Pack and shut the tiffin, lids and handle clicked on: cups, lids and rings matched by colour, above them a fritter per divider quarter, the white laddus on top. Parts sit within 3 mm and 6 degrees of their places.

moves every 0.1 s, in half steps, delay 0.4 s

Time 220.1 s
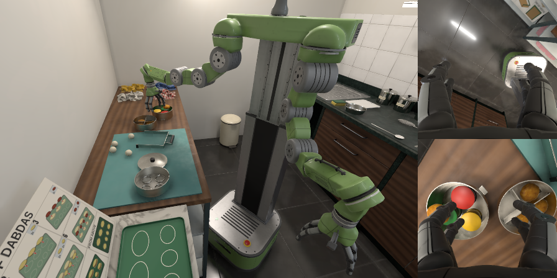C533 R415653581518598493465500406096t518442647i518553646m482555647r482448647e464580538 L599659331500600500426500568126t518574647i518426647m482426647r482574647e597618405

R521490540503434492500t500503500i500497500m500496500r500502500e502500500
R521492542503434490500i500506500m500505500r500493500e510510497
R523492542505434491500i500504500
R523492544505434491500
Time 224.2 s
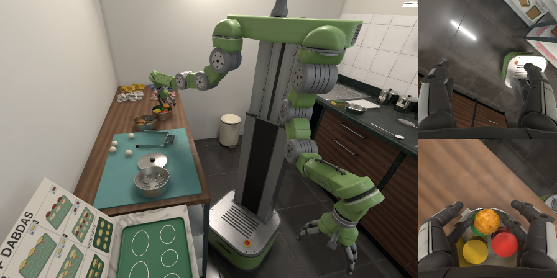C533 R428661609521593532584500446086t518449647i518551647m482534647r482466647e472591538 L599659331500600500426500568126t518574647i518426647m482426647r482574647e597618405

Rm500495500r500505500
Rr500505499
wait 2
R504474498
R507450491
R519446457
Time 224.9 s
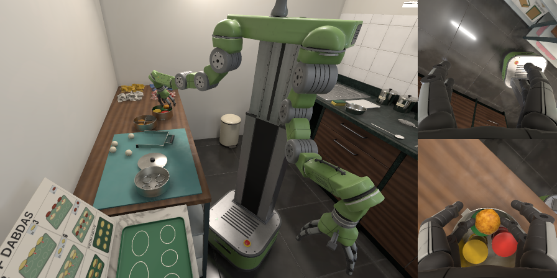C533 R428661609521593532584500446086t518449647i518551647m482531647r482469647e471591538 L599659331500600500426500568126t518574647i518426647m482426647r482574647e597618405

R537460419
R547482392
R552498381
R554510379498500498500
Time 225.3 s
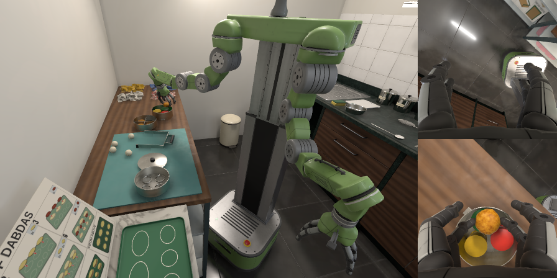C533 R429654606520593532584500446086t518449647i518551647m482531647r482470647e475593534 L598659332500600500426500568126t518574647i518426647m482426647r482574647e597618405

R554512377
R552512377
R552512379
R551514385
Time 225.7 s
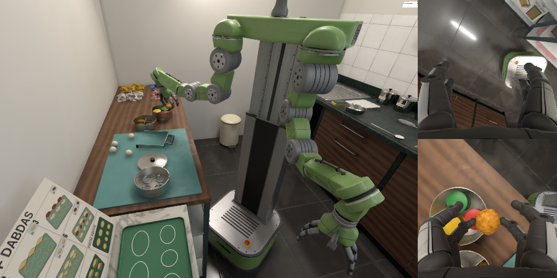C533 R440652582519593532584501446086t518449647i518551647m482531647r482470647e489604516 L599659331500600500426500568126t518574647i518426647m482426647r482574647e597618405

R546518396
R538526415
R527530438
R518532462
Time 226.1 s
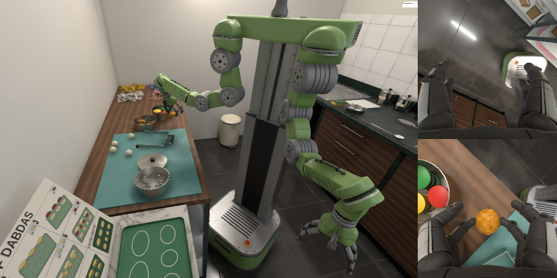C533 R451655554519593532584501446086t518449647i518551647m482531647r482470647e505609501 L599659331500600500426500568126t518574647i518426647m482426647r482574647e597618405

R510526481
R505518493
R502514498
R500508500
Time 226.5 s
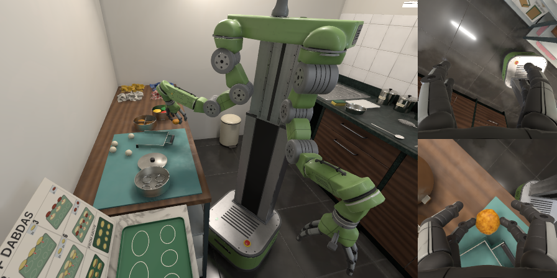C533 R456661542520593532584500446086t518449647i518551647m482530647r482470647e514612494 L599660331500600500426500568126t518574647i518426647m482426647r482574647e597618405

R502504500
hold
hold
hold
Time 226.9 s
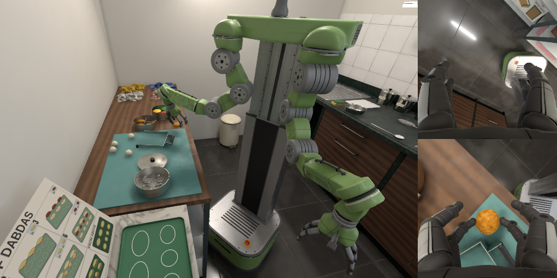C533 R456663541520593531584500446086t518449647i518551647m482530647r482470647e515613494 L599659331500600500426500568126t518574647i518426647m482426647r482574647e597618405

hold
R500500502
hold
R500500502
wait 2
R500518502
R500536502
R500538502
R500528502
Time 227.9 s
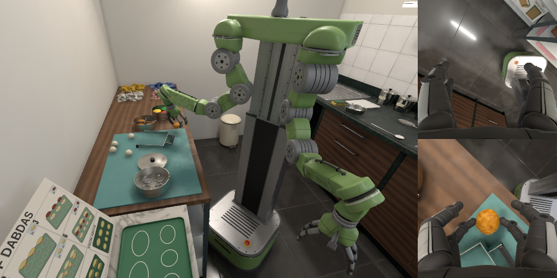C533 R456664541520593531584500446086t518449647i518551647m482530647r482470647e515613494 L599659331500600500426500568126t518574647i518426647m482426647r482574647e597618405

R500518502
R502512502
R502506500
hold
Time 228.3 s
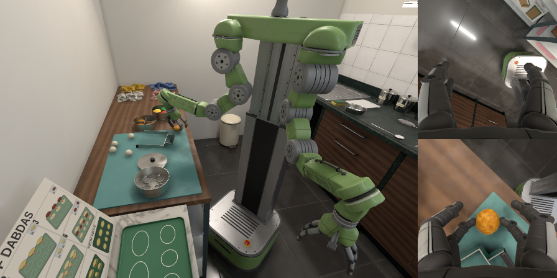C533 R456671542520593531584500446086t518449647i518551647m482530647r482470647e515616494 L599659331500600500426500568126t518574647i518426647m482426647r482574647e597618405

hold
R500500502m500505500r500495500
Rm500506501r500494501
Rm500506501r500494501
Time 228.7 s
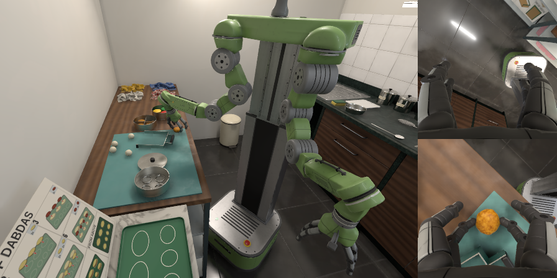C533 R456672542520593531584500446086t518449647i518551647m482530647r482470647e515617494 L599659331500600500426500568126t518574647i518426647m482426647r482574647e597618405

Rm500504500r500495500
Rm500502499
Rm500502499
hold
hold
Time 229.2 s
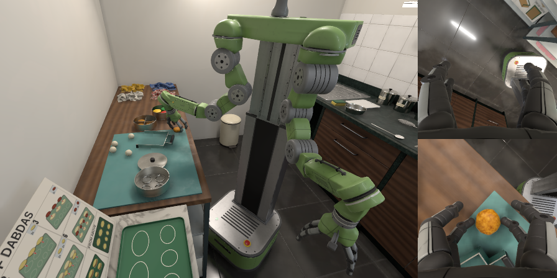C533 R456672542520593531584500446086t518449647i518551647m482536648r482464647e515617494 L599659331500600500426500568126t518574647i518426647m482426647r482574647e597618405

hold
R502478500
R498454502
R475442507496500502500
R448442516493500505500
R419456526487502508500
R397474531483502510500
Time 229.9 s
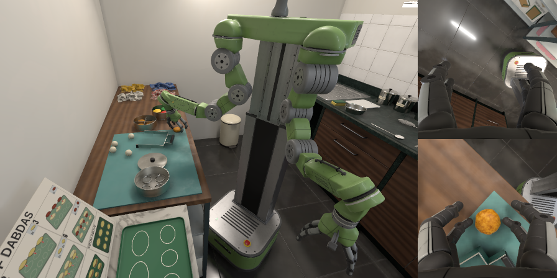C533 R456669542520593531584500446086t518449647i518551647m482538647r482462647e515615494 L599659331500600500426500568126t518574647i518426647m482426647r482574647e597618405

R387486534481500512500
R385490534480500515500
R387492534480500517500
R391492531482500516500
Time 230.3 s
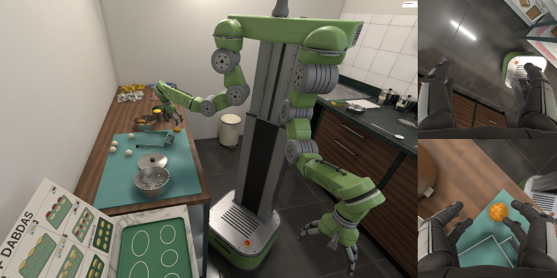C533 R443659545517595525584500445086t518449647i518551647m482538647r482462647e500610501 L599660331500600500426500568126t518574647i518426647m482426647r482574647e597618405

R401492528484500514500
R414494524487500512500
R432496520491500509500
R449496514493500509500
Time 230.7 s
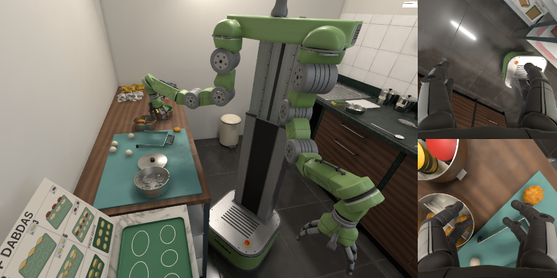C533 R419658552508599511584499445086t518449647i518551647m482538647r482462647e480604512 L598659331500600500426500568126t518574647i518426647m482426647r482574647e597618405

R469496510
R481498506498500504500
R488498503
R492498503
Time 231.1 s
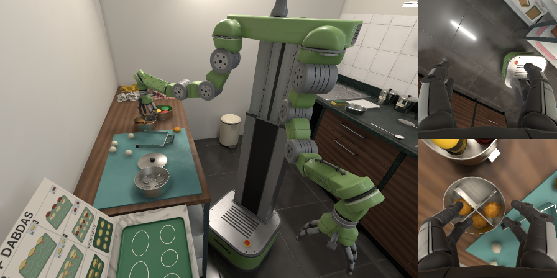C533 R401657556503600502584499446086t518449647i518551647m482538647r482462647e468596520 L598659331500600500426500568126t518574647i518426647m482426647r482574647e597618405

R496498500498500502500
R498498500
hold
hold
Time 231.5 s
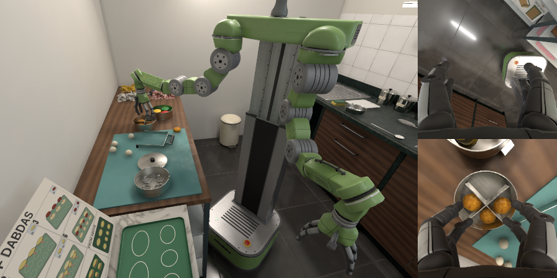C533 R397656557501600501584500446086t518449647i518551647m482538647r482462647e465593521 L599659331500600500426500568126t518574647i518426647m482426647r482574647e597618405

hold
hold
hold
R504498500
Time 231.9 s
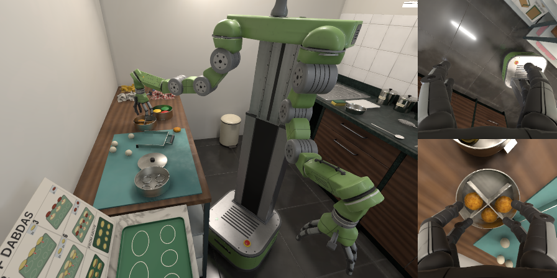C533 R396656557500600500584500446086t518449647i518551647m482538647r482462647e464593522 L599659331500600500426500568126t518574647i518426647m482426647r482574647e597618405

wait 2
Rt500503500i500497500m500510500r500490500
Rt500497500i500503500m500516500r500484500
Rt500491500i500509500m500519500r500480500
Rt500485500i500515500m500519499r500481499
Rt500483500i500517500m500518499r500481499
